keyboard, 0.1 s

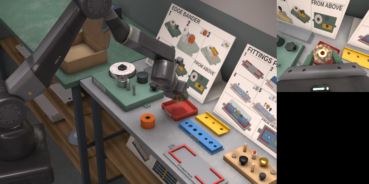R 139 1011 1502, 32 77 55, 86 0 -50, 54. Base. Camera 1095, -1 55 83, 100 2 0

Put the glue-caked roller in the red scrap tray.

> d1 f5 s1 x10
